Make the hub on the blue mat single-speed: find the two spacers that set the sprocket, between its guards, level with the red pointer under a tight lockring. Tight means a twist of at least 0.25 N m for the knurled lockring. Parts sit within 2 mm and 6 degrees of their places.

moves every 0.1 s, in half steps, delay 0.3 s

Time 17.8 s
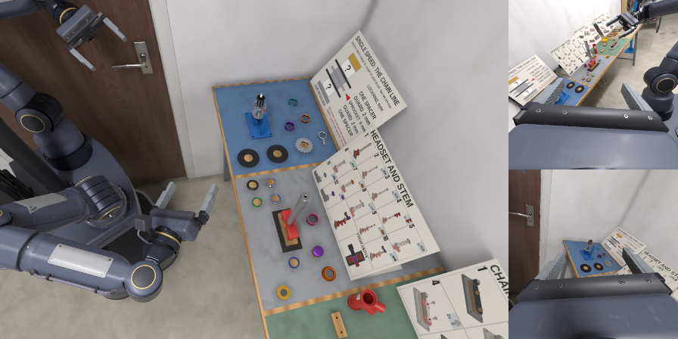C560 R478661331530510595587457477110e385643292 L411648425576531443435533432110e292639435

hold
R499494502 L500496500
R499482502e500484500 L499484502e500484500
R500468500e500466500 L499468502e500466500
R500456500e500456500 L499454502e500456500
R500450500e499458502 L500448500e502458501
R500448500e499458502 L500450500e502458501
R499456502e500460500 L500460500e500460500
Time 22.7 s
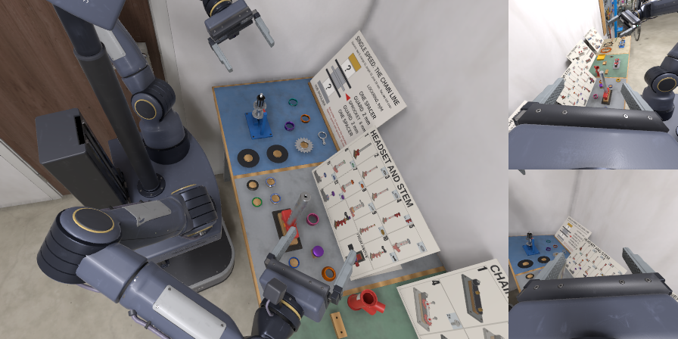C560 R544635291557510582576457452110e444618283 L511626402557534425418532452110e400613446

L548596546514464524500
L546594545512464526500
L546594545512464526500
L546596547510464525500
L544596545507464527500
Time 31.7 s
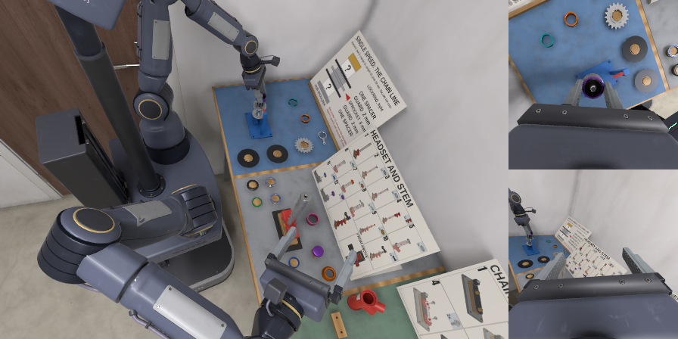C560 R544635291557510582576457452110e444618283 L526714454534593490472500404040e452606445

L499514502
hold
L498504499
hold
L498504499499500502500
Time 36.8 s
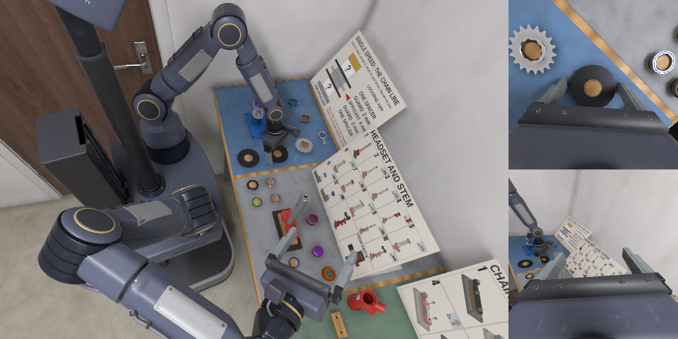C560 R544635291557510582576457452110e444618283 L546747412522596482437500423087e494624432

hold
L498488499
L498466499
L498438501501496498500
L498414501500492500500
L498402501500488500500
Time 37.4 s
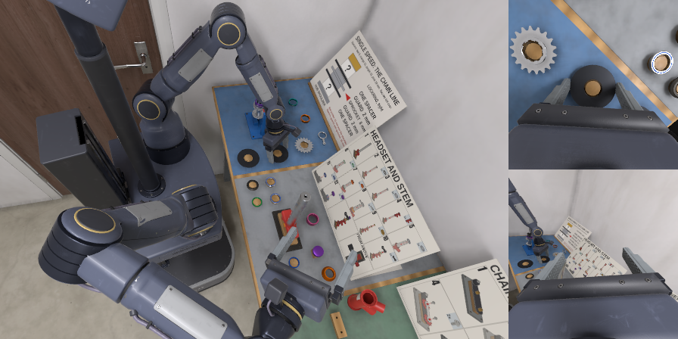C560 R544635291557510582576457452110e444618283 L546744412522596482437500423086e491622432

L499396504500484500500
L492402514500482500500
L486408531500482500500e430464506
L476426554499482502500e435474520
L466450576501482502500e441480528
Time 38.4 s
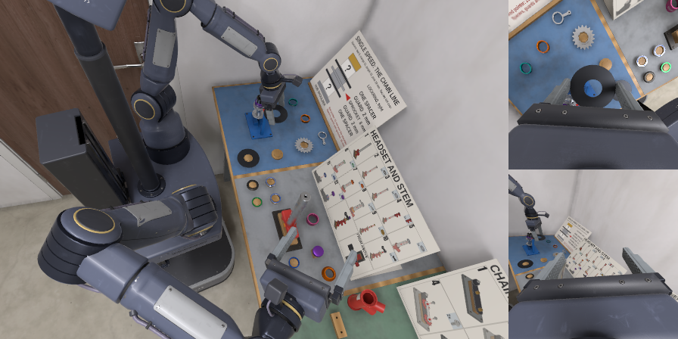C560 R544635291557510582576457452110e444618282 L536704434527596490463500407086e456604435

L467526570502492501500
L478544546
L489542520
L497528505500500500500
L500514500
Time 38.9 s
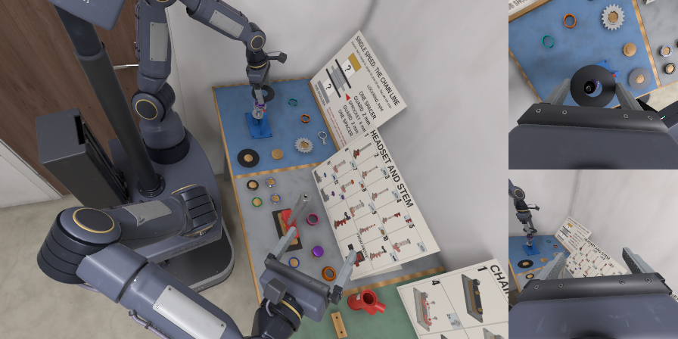C560 R544635291557510582576457452110e444618282 L527707454527596493472500404086e451604440

hold
L498500499
hold
hold
L499498502
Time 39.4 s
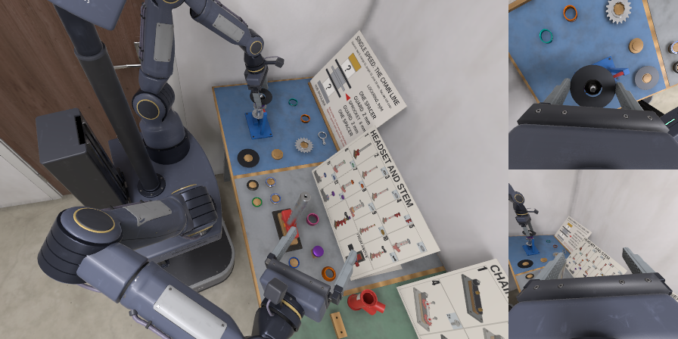C560 R544635291557510582576457452110e444618283 L527712454527596493472500404086e454605441

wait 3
L498500499
L500504500
L499506502
L499508502
L498510499
L498510499
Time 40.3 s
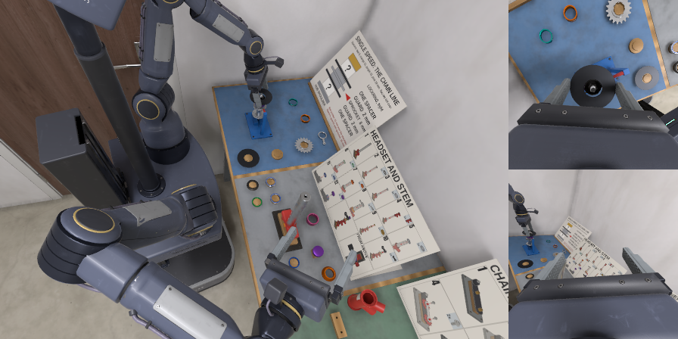C560 R544635291557510582576457452110e444618283 L527712454527596493472500404086e454605441

L499510502
L499510502
L498510501
L499510502
L499510502
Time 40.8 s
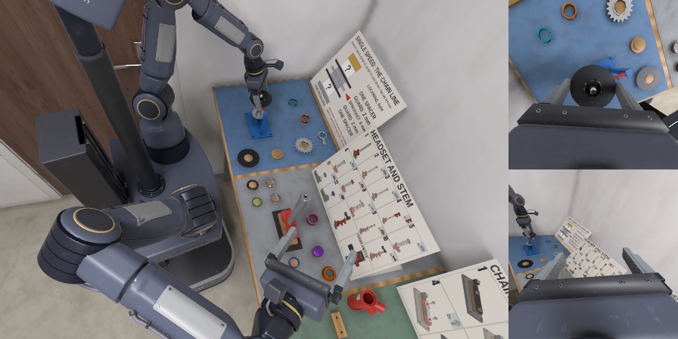C560 R544635291557510582576457452110e444618283 L527715454527596493472500404086e456605441

L499508502
L499506502
L498504501
hold
hold
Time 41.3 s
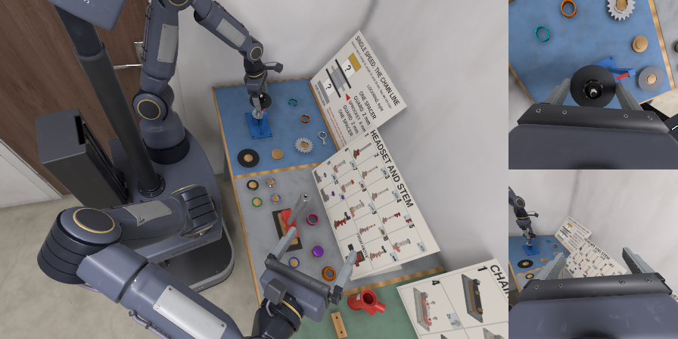C560 R544635291557510582576457452110e444617283 L527718454527596492472500404086e458606442

L499502502500500500513
L499500502
hold
L498498501
hold
L498494499
L501474498
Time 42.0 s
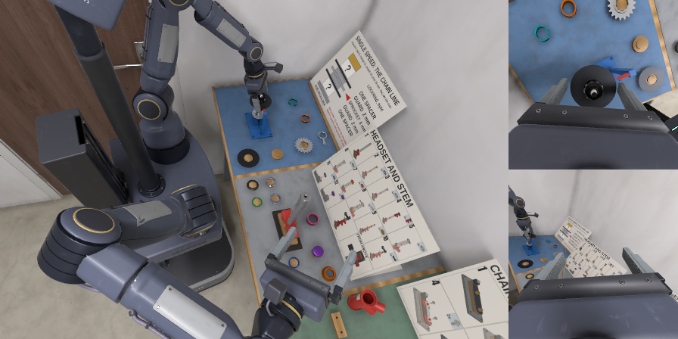C560 R544635291557510582576457452110e444618283 L527718455527596492472500404099e458606442

L505454495500502500500
L523450483501512504500
L543458470504524509500
L558480459506532510500
L563504459506534510500
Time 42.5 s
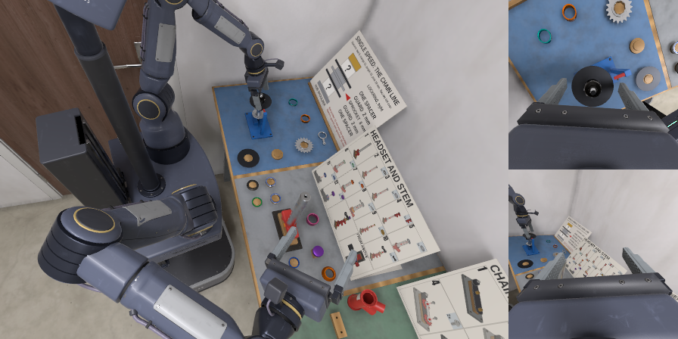C560 R544635291557510582576457452110e444618283 L528711454527596492471500404099e455605440

L565520457506536510500
L563528459506534510500
L563530459506534510500
L563530459508536508500
L562530460509536506500
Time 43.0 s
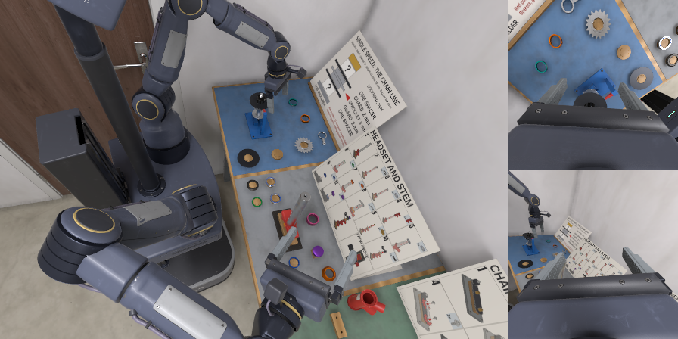C560 R544635291557510581576457451110e444618283 L545710443514599491443501418099e474611435

L560532460509534506500
L559538464509534506500
L555542465509532504500
L549554470507524504500
L542562474504516501500
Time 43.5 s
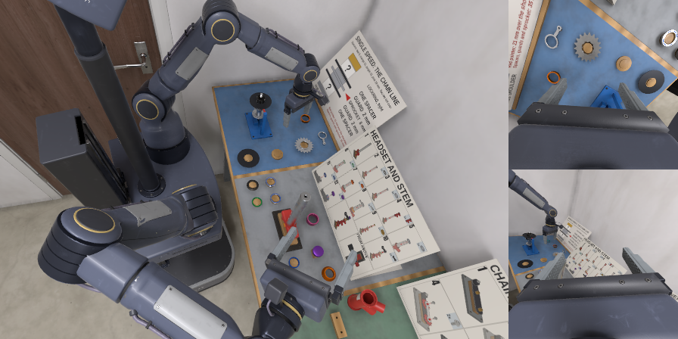C560 R544635291557510581576457451110e444617283 L562719431503600496419500441099e494624428

L524558486
L507542496
L498520499
hold
L498500501
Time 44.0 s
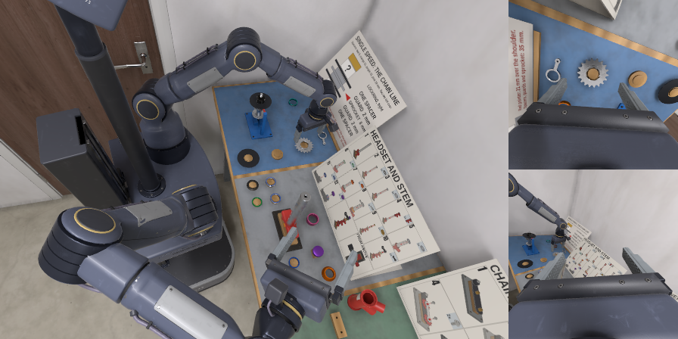C560 R545635291557510581576457452110e444618283 L573734425500600500410500456099e505637424

hold
hold
hold
L498512501500500500497
L498526501500502500500
L498536501
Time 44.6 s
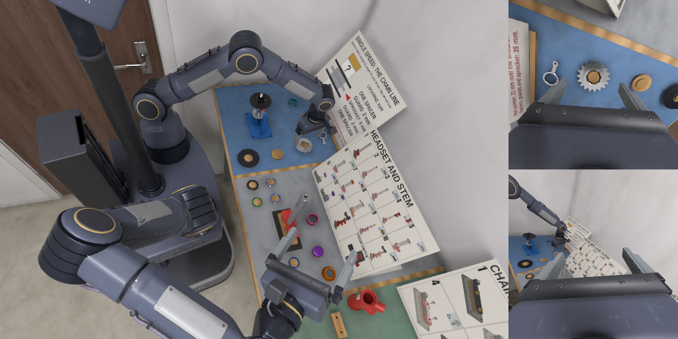C560 R545635291557510582576457452110e444618283 L573736425500600500411500455099e506637424

L496538501
L496530501
L498518501
L498510501
L498504501
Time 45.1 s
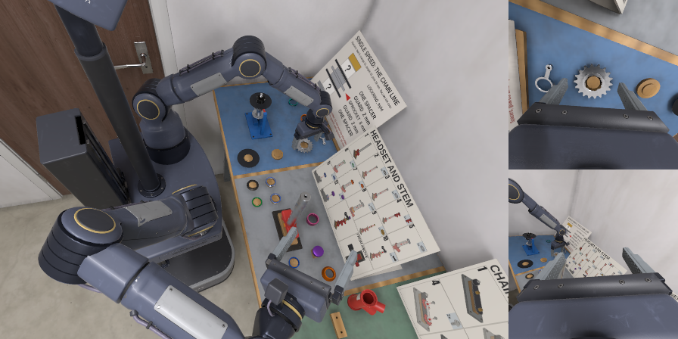C560 R545635291557510582576457452110e444618283 L573745425500600500410500456096e509642423

hold
hold
L498498499500500500468
hold
hold
hold
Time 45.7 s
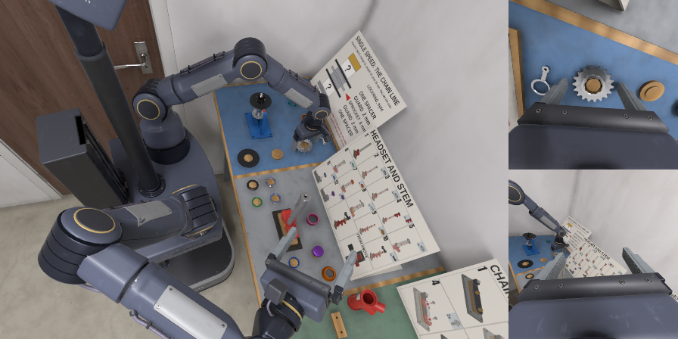C560 R544635291557510582576457452110e444618283 L573746425500600500410500456096e509642423

hold
hold
L498494501
L498476501
L495452503
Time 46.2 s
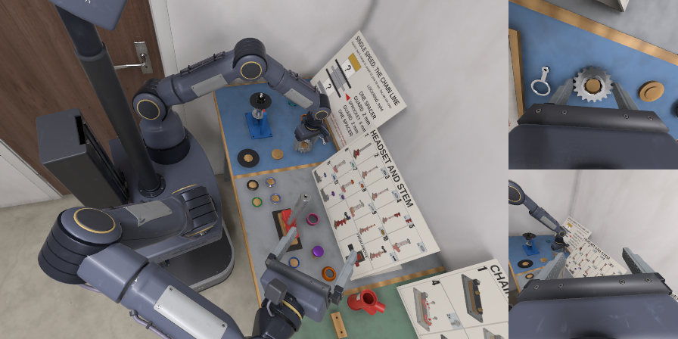C560 R544635291557510582576457452110e444618283 L573746425500600500410500456076e509643423

L485426510500494500500
L470412519500488500500
L451416530500484500500
L434426540500480500500
L426434547499478502500e433436526
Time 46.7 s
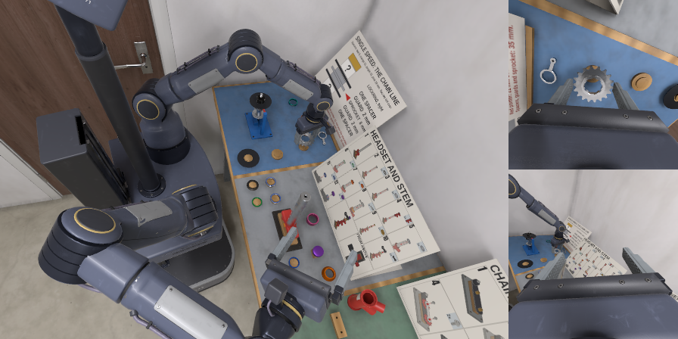C560 R544635291557510582576457452110e444618283 L570732427500600500412500452076e503633424

L426440547499480502500e433446526
L425442551501480502500e430448523
L423440550502480501500e426452522
L423440548500480500500e423458519
L423440548499478502500
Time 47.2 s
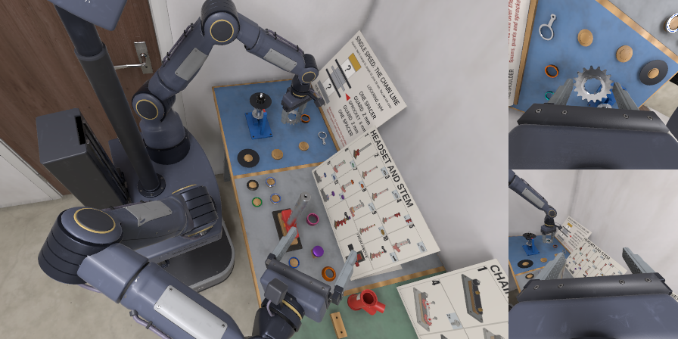C560 R544635291557510582576457452110e444618282 L551714439500600500423500436076e484615430

L423446548499478502500
L423458550500480500500
L440506538500488500500
L463552523499494502500
L482560512
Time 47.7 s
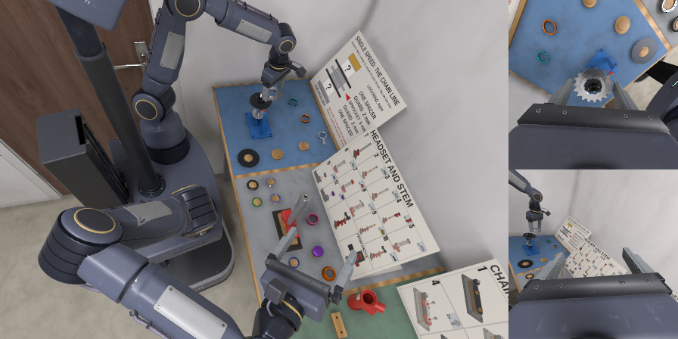C560 R544635291557510582576457452110e444618283 L530699452501600500437500422076e462606436

L495542503
L498522499
L498508501
hold
hold
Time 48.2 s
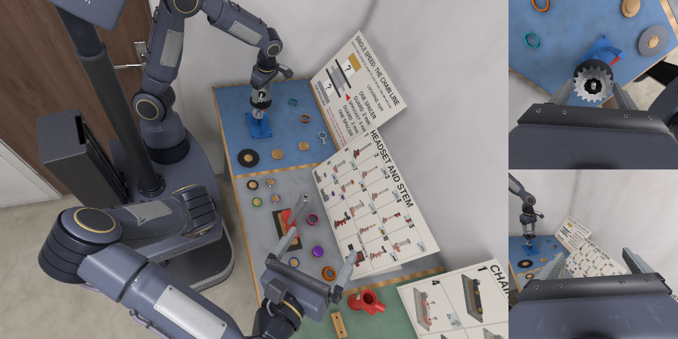C560 R544635291557510582576457452110e444618283 L525711455499600500439499420076e464607437

L500498500
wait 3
L498500499
L498502499
L499504498
L500504500
L500504500
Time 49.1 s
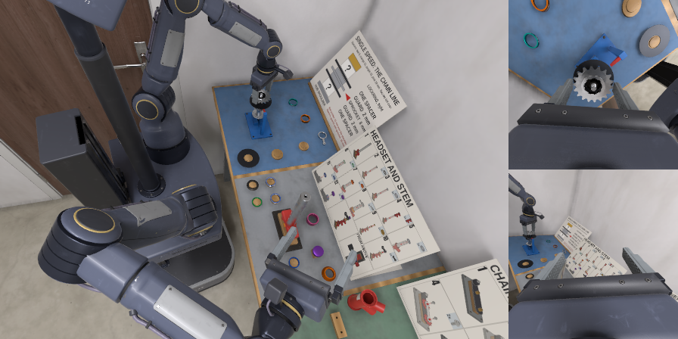C560 R544635291557510582576457452110e444618283 L525711455500600500439500420076e465607437

hold
L498500501
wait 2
L496502501
hold
L496502499
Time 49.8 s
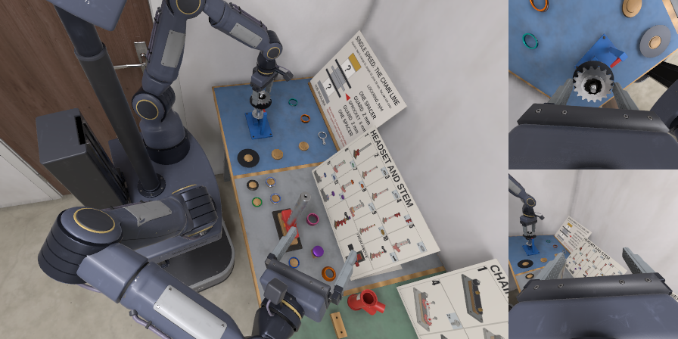C560 R544635291557510582576457452110e444618283 L526712455500600500439500420076e465607437

L498502499
L500502500
L500504500
L500508500
L498512501
L499500502500500500500
hold
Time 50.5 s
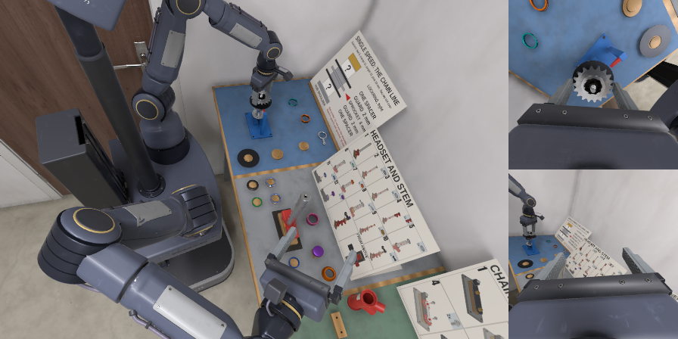C560 R544635291557510582576457452110e444618283 L526712455499600500440500420076e466607437

hold
hold
hold
hold
L498496499501500498500
L498492499
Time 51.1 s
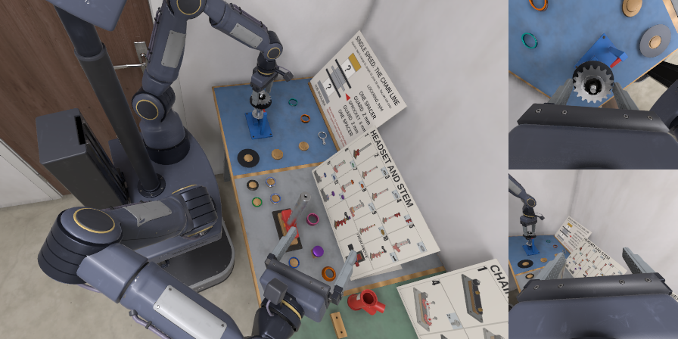C560 R544635291557510582576457452110e444618283 L526712455499600500439499420076e466607437

hold
L499496502
hold
hold
hold
L498498501497500497500
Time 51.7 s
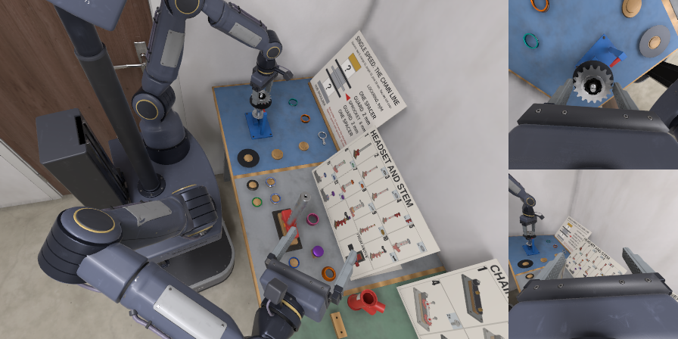C560 R544635291557510582576457452110e444618283 L526711455500600500439500420076e465607437

L496498501496498493500
L496500501494498492500
L498500501494500492500
hold
hold
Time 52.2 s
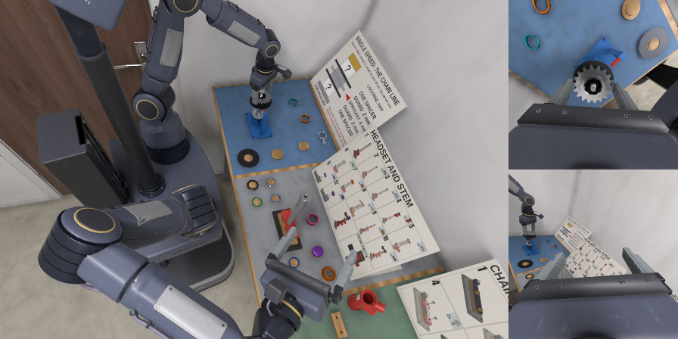C560 R544635291557510582576457452110e444618283 L525711455504600497440500420076e463607438

hold
hold
L498498501
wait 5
L498502499
L498504499
hold
L498502501
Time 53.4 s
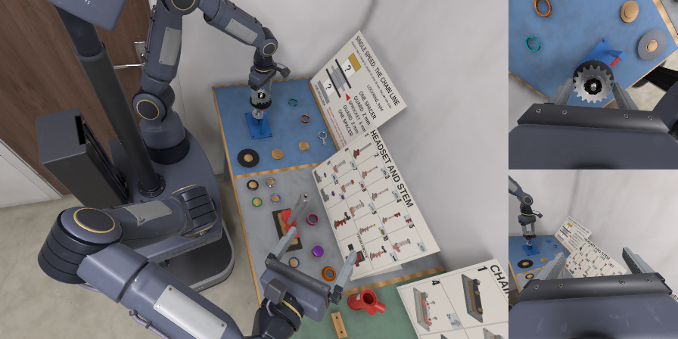C560 R544635291557510582576457452110e444618283 L525711455506600496440500420076e462607439

hold
hold
L498500499
hold
hold
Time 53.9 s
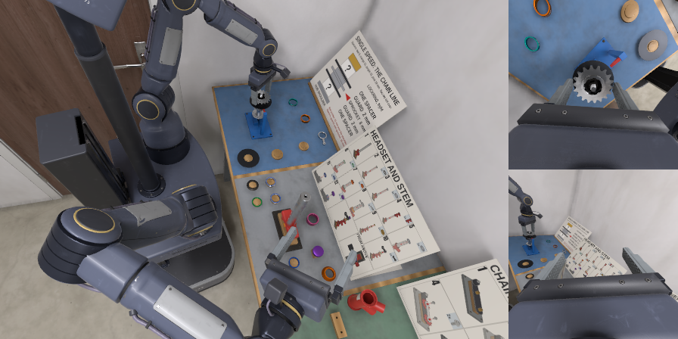C560 R544635291557510582576457452110e444618283 L525712455506600496440500420076e462607439

L500500500
L499500502
L498502501
L498506501
L498508501
L498508501
L498508501
L498508501
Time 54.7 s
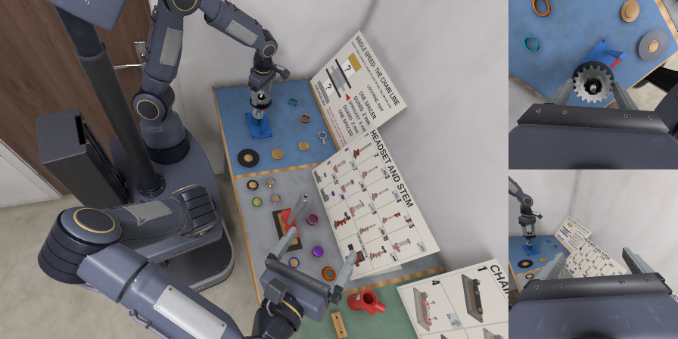C560 R544635291557510582576457452110e444618283 L525713455506600496440500420076e463607439

L498508501
L498508501
L498506501
hold
hold
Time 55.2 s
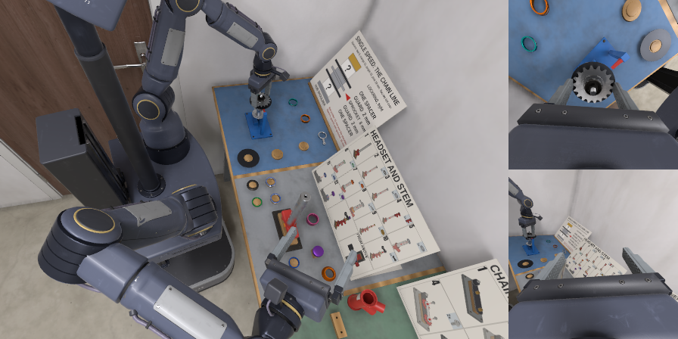C560 R544635291557510582576457452110e444618283 L525716455506600496440500420076e465608439

L498502501500500500528
L498500501
hold
hold
L498498499
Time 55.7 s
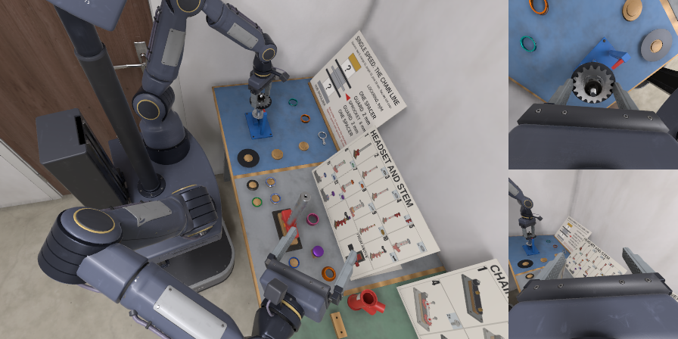C560 R544635291557510582576457452110e444618283 L525716455506600496440500420076e465608439

L498492499
L498476499
L497460495
L494446474499496498500
L490440450495494495500
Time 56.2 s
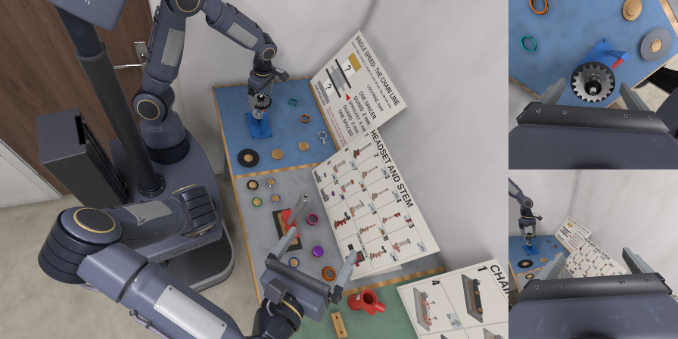C560 R544635291557510582576457452110e444618283 L525714455506600496440500420104e463607439

L484454428493492494500
L482478412494492492500
L481496406494490492500
L481506406494490492500
L483516409494492490500
